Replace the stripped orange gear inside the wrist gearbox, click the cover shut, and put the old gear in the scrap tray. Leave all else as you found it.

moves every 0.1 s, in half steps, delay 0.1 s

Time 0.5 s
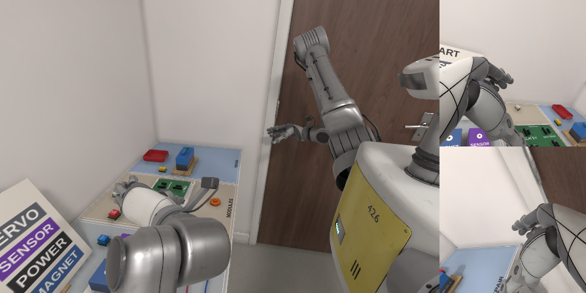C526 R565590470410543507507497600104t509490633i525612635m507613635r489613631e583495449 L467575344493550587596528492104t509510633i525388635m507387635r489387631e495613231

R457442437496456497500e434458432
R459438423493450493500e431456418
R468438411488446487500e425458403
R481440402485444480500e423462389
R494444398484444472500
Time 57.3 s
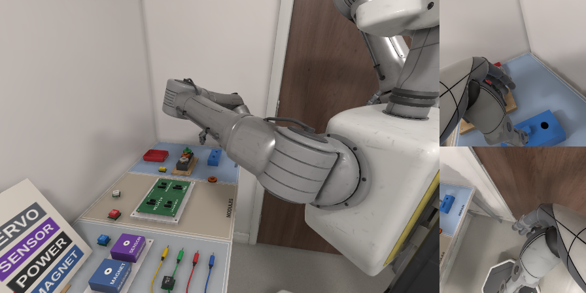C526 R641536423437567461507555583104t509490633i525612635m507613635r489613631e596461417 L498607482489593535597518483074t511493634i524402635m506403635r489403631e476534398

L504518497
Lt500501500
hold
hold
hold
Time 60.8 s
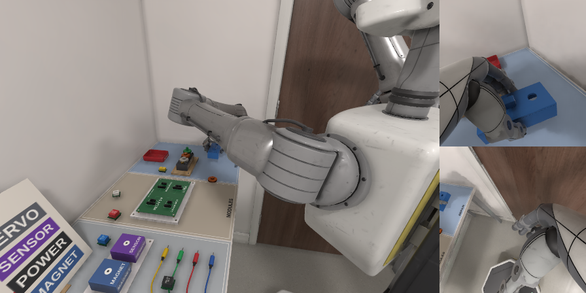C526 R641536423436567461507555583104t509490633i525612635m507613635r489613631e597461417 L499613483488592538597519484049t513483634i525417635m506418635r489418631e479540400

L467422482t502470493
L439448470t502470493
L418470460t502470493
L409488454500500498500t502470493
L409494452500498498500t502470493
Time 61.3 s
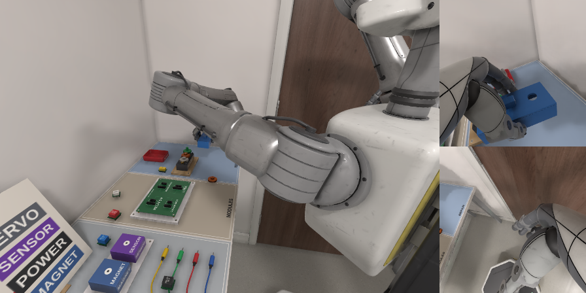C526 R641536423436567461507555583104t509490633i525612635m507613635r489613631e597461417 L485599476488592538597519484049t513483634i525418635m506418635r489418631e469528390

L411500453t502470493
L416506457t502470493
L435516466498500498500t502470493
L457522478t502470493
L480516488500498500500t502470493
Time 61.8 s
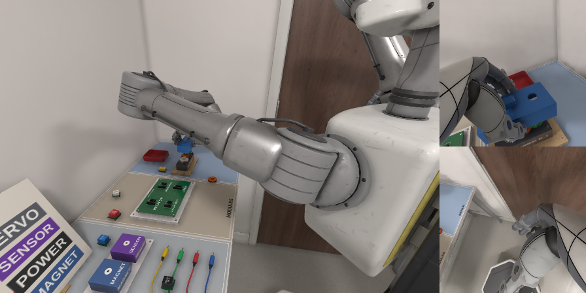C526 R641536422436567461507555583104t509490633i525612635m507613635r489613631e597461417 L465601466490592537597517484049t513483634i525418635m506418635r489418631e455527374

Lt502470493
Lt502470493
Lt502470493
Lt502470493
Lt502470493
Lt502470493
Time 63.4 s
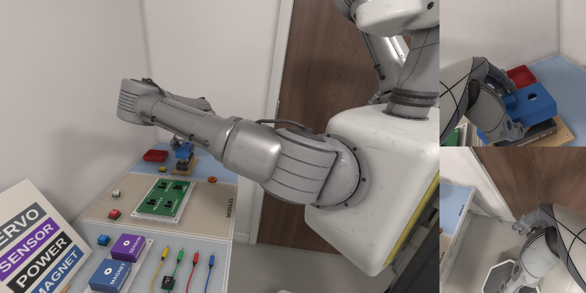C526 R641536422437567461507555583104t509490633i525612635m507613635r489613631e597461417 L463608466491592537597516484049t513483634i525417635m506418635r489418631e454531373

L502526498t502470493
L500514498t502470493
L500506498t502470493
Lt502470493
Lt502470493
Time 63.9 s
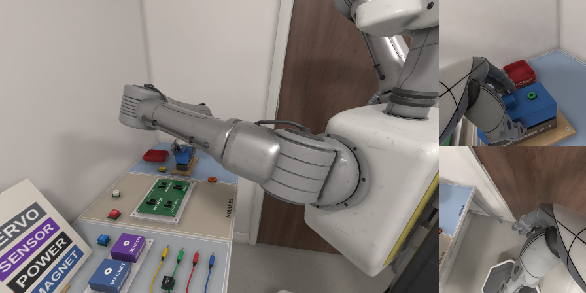C526 R641536422437567461507555583104t509490633i525612635m507613635r489613631e597461417 L463613466491592537597516484049t513483634i525417635m507418635r489418631e455534375

Lt502470493
L502502498t502470493
L502510498t502470493
L502516498t502470493
L502518500t502470493i499517497
L502522500t502470493
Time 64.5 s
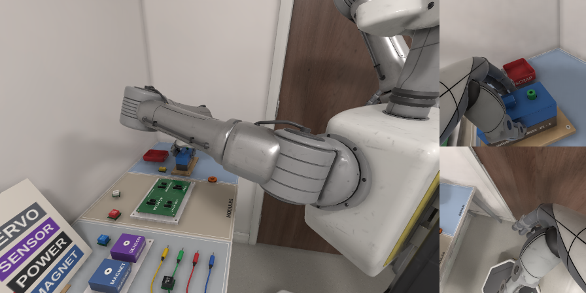C526 R641536422436567461507555583104t509490633i525612635m507613635r489613631e597461417 L463615466490592538597517485049t513483634i525417635m507418635r489418631e455535375

L500528500t502470493m499509498
L500532500t502471494
Lt502471494r500504500
L498522500t502472494
L498510500t502472494
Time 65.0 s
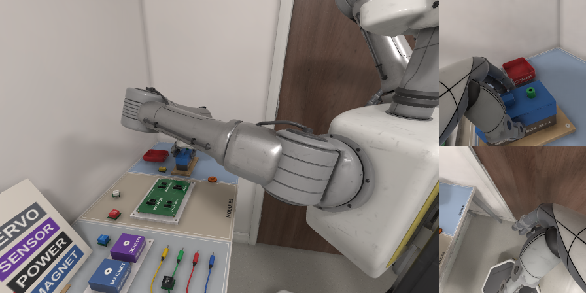C526 R641536422436567461507555583104t509490633i525612635m507613635r489613631e596461418 L463616466491592538597516485049t513482634i525416635m506417636r489417631e455536375

L500498500t502472494
L500490500t502471494
L500486500t502471494
Lt502471494r500504499
Lt503470493i499516497r500504499
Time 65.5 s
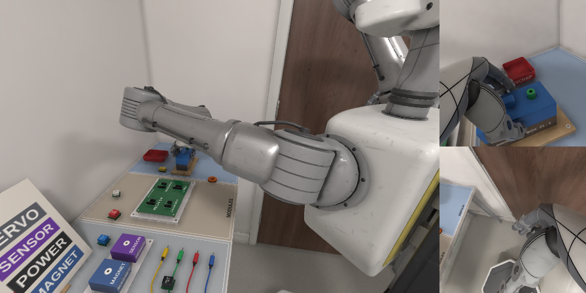C526 R640536423437567461507555583104t509490633i525612635m507613635r489613631e596461417 L463616466491593537598515484049t513483634i525418635m506418636r489418632e455535375

L502488498t503469493
Lt503469493
Lt501484498i499508499m500504499r500502500
Lt500500499i500501500m500501500r500499500
Lt500501500i500499500m500499500
Lr500499500
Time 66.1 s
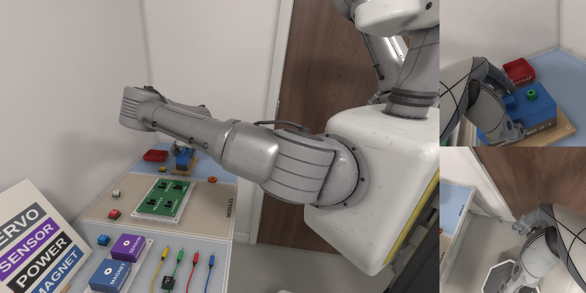C526 R641536422437567461507555583104t509490633i525612635m507613635r489613631e597461417 L463615466491592538597516484052t513485634i525417636m506418636r489418632e455535375

Lt500499500i500499500m500499500r500499500
Lt500501500i500499500m500499500r500498500
Lt499504500i500495500m500494500r500495500
Lt499507500i500492500m500491500r500491500
Lt499504500i500494500m501493499
Lt500501500
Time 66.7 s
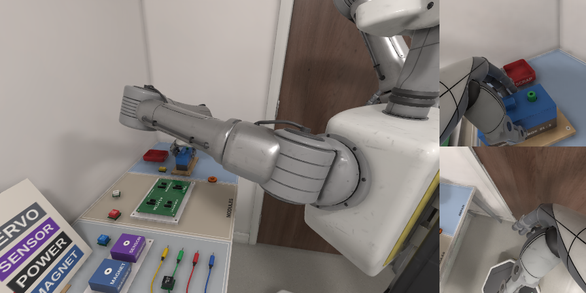C526 R641536422437567461507555583104t509490633i525612635m507613635r489613631e597461417 L463614466491592537597516484062t512489634i525411636m506411636r489412632e455535375

hold
Lt500499500
L502484500t500503500i500496500m500497500r500496500
L502460500t499507500i500493500m500493500r500493500
L502444498t498509500i500490500m500490500r500490500
L500444498t499508500i500492500m500492500r500492500
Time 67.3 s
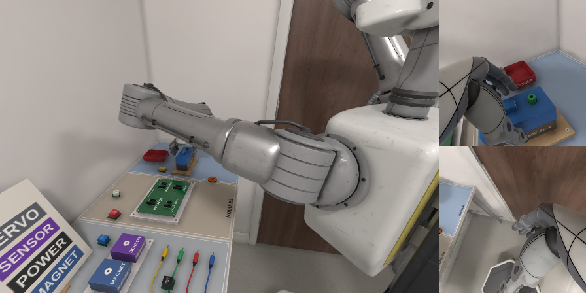C526 R641536422437567461507555583104t509490633i525612635m507613635r489613631e597461417 L463611466491592537597516484073t511493634i525404636m507405635r489404632e455533374

L502458498m500495500
hold
hold
hold
hold
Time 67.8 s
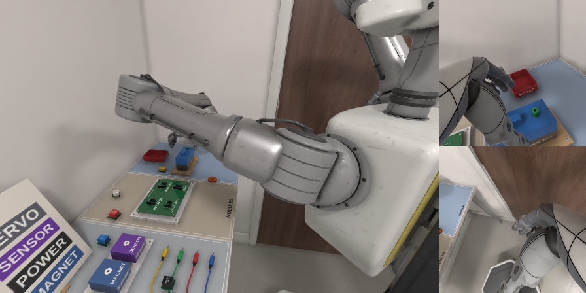C526 R641536422436567461507555583104t509490633i525612635m507613635r489613631e597461417 L463603466490592537597516484089t510502634i525397636m507396635r488396632e454528373

hold
Lt500501500i499498500m499506499r500501500
Lt499504500i496495500m499529491r499520497
Lt499506500i493493499m499550468r499548481
Lt499507499i493494498m501545452r500555455
Lr501534448
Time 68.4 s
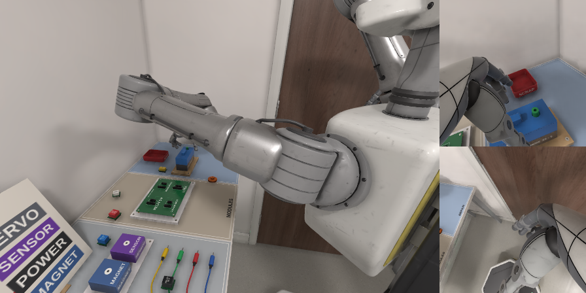C526 R641536422437567461507555583104t509490633i525612635m507613635r489613631e597461417 L463603466491592537597516484076t509507634i519390635m505440613r487434620e454528373

Lm501506479r502512466
Lm500501491r501502487
Lr501500494
hold
hold
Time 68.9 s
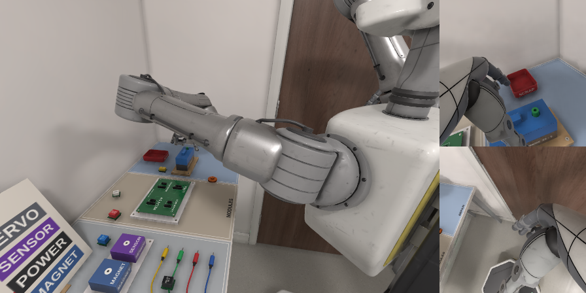C526 R641536422437567461507555583104t509490633i525612635m507613635r489613631e597461417 L463603466491592537597516484074t509510633i516388634m506453580r489457573e454528373

Lr500500499
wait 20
L523494475500504498500t501495501i500508502
L546492452497510494500t502492501i500512502
L563490431497514492500t502489501i500513501
L570492422495516491500t502490500i500511499
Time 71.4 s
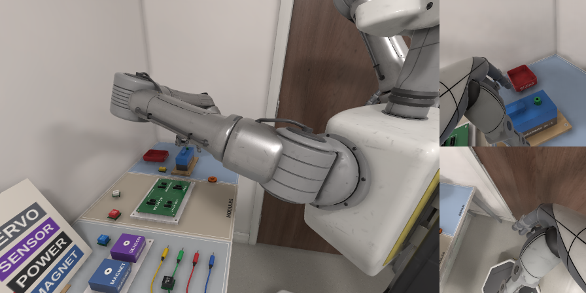C526 R641536422437567461507555583104t509490633i525612635m507613635r489613631e597461417 L469602459494593537597514480062t510503634i517398636m506453580r489456572e453527370

L574498420495518491500t502490499i500510495
L576508421495518491500t502491495i500510492
L576518421495516491500t502490492i500510490
L571528426495514491500t502491490i500509493
L553556445495512493500t502491492i500509496
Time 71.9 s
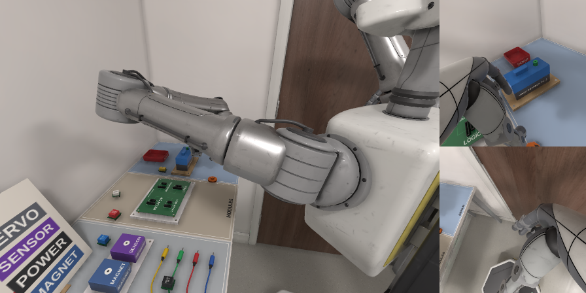C526 R641536422437567461507555583104t509490633i525612635m507613635r489613631e596461417 L489604439507594534594506465036t513486628i517416626m506453580r489456572e449525362

L532580466496508497500t502490496i501510499
L514582484497506496500t502492499i501505500
L505566493t501494500i501505500
L502536498
Lt501496500i500503500
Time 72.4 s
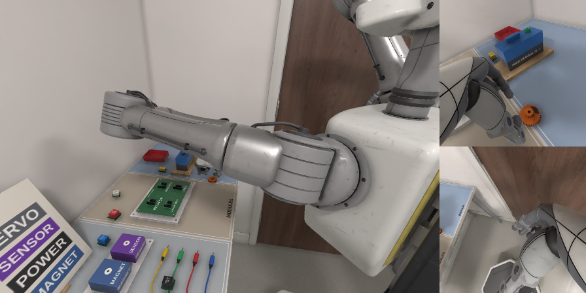C526 R640536423437567461507555583104t509490633i525612635m507613635r489613631e596461417 L495622433512594531592502460018t516474622i518427624m506453580r489456572e448536364

Lt501496500
Lt500496499i500505498r500500499
L502500502t500499500i500501500r500501500
L510508515
L518518526
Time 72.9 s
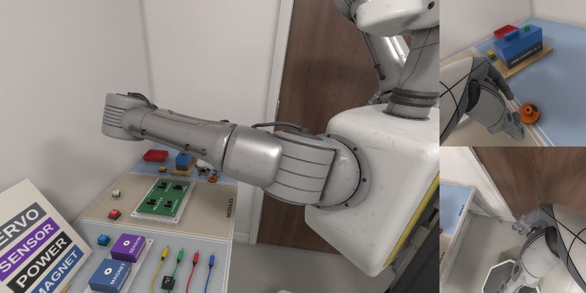C526 R641536422436567461507555583104t509490633i525612635m507613635r489613631e596461417 L495623433512594531592502460012t516470622i518430623m506453580r489457571e449537364

L515524524
L510526515r500499500
L505524505
L502518500
L502508498t500499500
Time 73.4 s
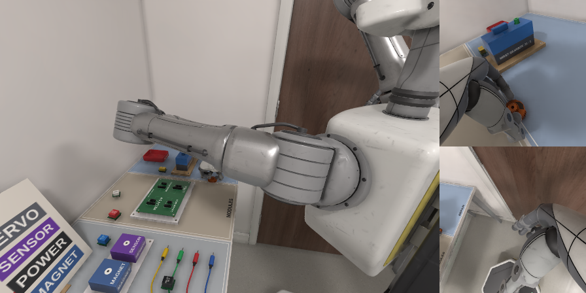C526 R641536422437567461507555583104t509490633i525612635m507613635r489613631e596461417 L498629438512594531592502460013t516470622i518429624m506453580r489456572e451543370

L502502498
hold
Lt500497500i500504500
Lt501495500i501505500
Li501505500
Lt501495500i501505500
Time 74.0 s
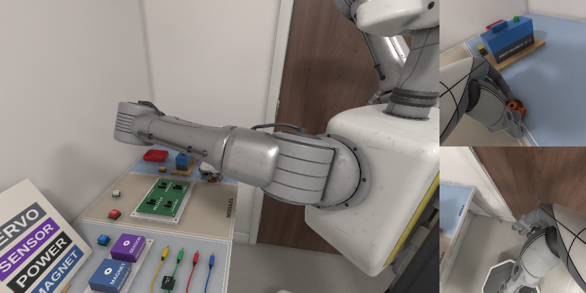C526 R641536422436567461507555583104t509490633i525612635m507613635r489613631e596461417 L498630438512594531592502460007t517466622i519432624m506453580r489456572e452544370

Lt501496500i500505500
Lt501496500i500505500
Lt500499500i500502499
Lt500496499i500504498m500500498r500500497
Lt500496498m500500496
Lt501494498i501505498r500500497
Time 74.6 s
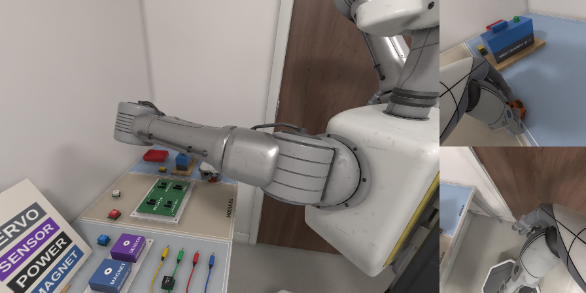C526 R641536422437567461507555583104t509490633i525612635m507613635r489613631e596461417 L498630438512594531592502460003t517463622i519436624m506453579r489456571e452544370

Lt500495499m500500497r500500497
Lt500495499m500500497r500500497
Lt500495499m500500497r500500497
L500494498t500495499m500500497r500500497
L500486498t500496499m500500497r500499497
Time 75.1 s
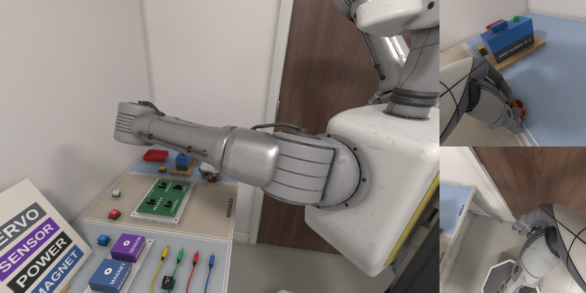C526 R641536422437567461507555583104t509490633i525612635m507613635r489613631e596461417 L498630438512594531592502460001t518462622i519437624m507453574r489456566e452544370

Re494504503 L502472500e500476502
L502458500t500495498m500499498r500499498
L502444500
L500436498
L500432498
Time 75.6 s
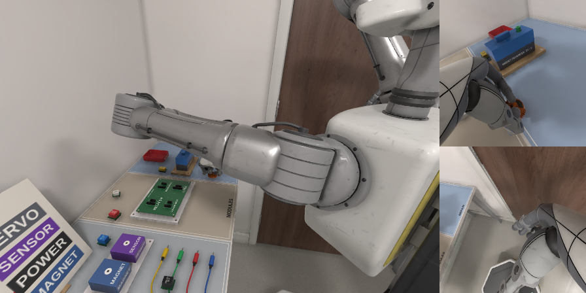C526 R641536422437567461507555583104t509490633i525612635m507613635r489613631e596461417 L498622438512594531592502460002t518462622i519437624m507452570r489455562e451537369

L500430498
L491434505
L474442516498502500500
L449458529498504500500
L425478542500506500500
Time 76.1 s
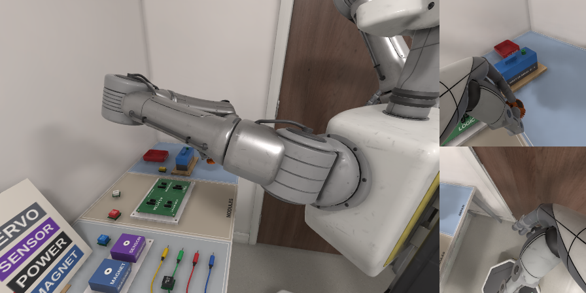C526 R641536422436567461507555583104t509490633i525612635m507613635r489613631e596461417 L495605439512594531591502460002t518462622i519437624m507452570r489455562e450526364

L410490552502506500500
L404494555502506500500
L404494555502506500500
L404494555502506500500e494506489
L404496553502506502500e498508498
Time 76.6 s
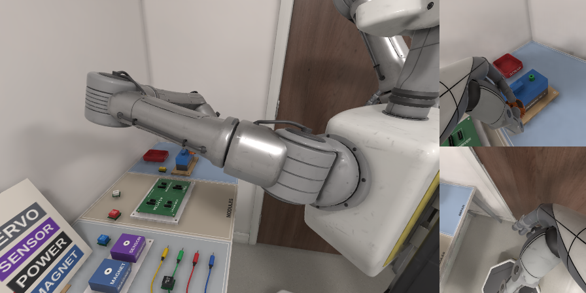C526 R640536422437567461507555583104t509490633i525612635m507613635r489613631e596461417 L473602453514595529589501455002t518462622i519437624m507452570r489455562e446525356

L404496553502506502500e501512508
L406498555502506500500
L406498555502504500500
L404500555502504502500
L406502555502504502500
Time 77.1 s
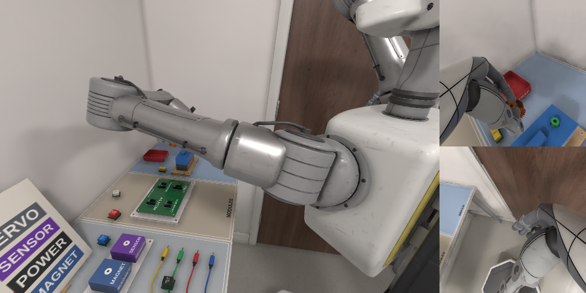C526 R641536422436567461507555583104t509490633i525612635m507613635r489613631e596461417 L448601468515595528587501450002t518462622i519437624m507452570r489455562e447529358

L406504555502506502500
L406506555502506502500
L420526547
L446562531502502502500
L472580516502502502500
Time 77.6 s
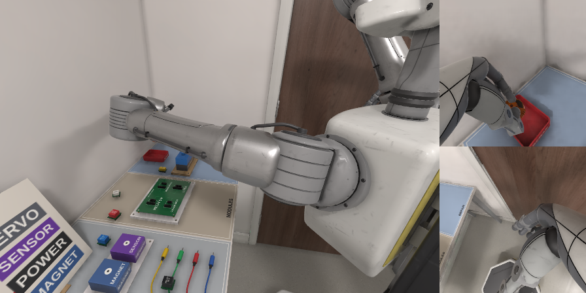C526 R640536422437567461507555583104t509490633i525612635m507613635r489613631e596461417 L424604482517595527584500446002t518462622i519437624m507452570r489455562e451540369

L491576505504502501500
L502552500
L504524497
hold
hold
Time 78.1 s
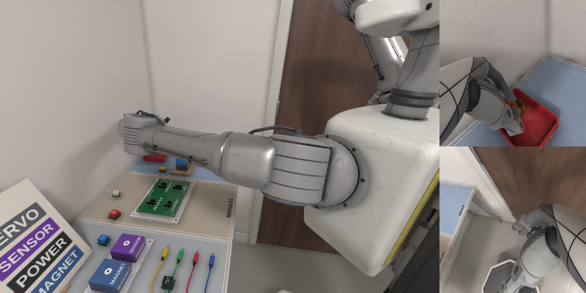C526 R640536422437567461507555583104t509490633i525612635m507613635r489613631e597461417 L420619484517594528583501444002t518462622i519437624m507452570r489455562e454552373

Lt499496499r500499500
L504498499t499496499
Lt499496498
L506498499t499495498
Lt499495498
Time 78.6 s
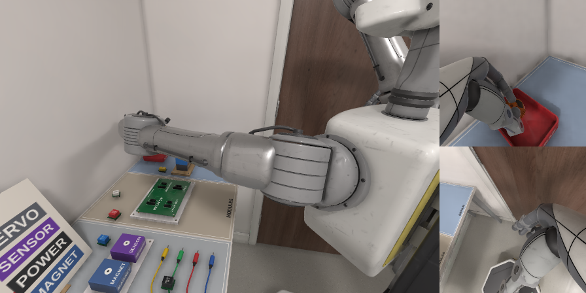C526 R641536422437567461507555583104t509490633i525612635m507613635r489613631e597461417 L420619485517594528583502445002t518462622i519437624m507452570r489454562e454552373

Lt499495499
Lt499496499
Lt499495499
L504500497t499495498
L506520499t499495498
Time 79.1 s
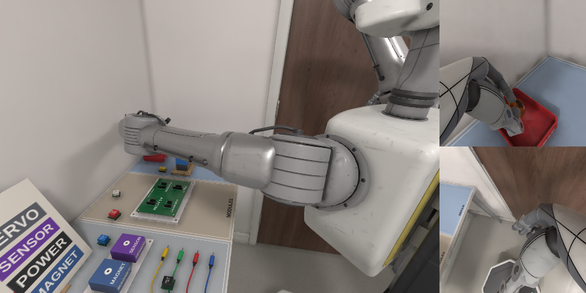C526 R641536422437567461507555583104t509490633i525612635m507613635r489613631e596461417 L420619485517594528583502445002t518462622i519437624m507452570r489454562e454552373

L508542503t499495498
L508546501t499496499
L506536499t499496499
L502518498t499496499
Lt499495498
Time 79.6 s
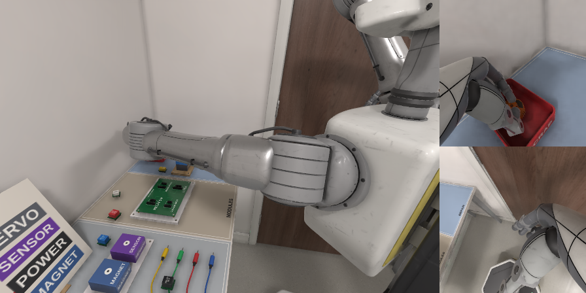C526 R640536422437567461507555583104t509490633i525612635m507613635r489613631e596461417 L421628485517594528583502444002t518462622i519437624m507452570r489454562e456557375

Lt499495498
Lt499495498
Lt499496499
Lt499496499
Lt499496499
L501496496t499495498
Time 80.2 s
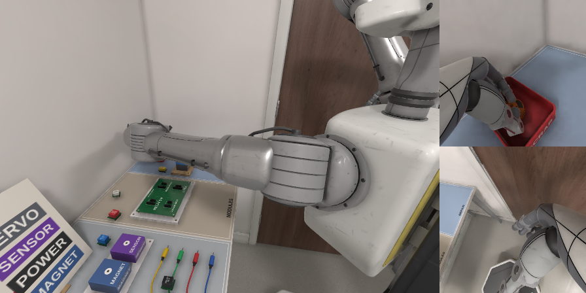C526 R641536422437567461507555583104t509490633i525612635m507613635r489613631e597461417 L421629485517594528583502445002t518462622i519437624m507452570r489454562e456558376

Lt499495498
Lt499495498
Lt499496499
Lt499496499
Lt500498499i500502499
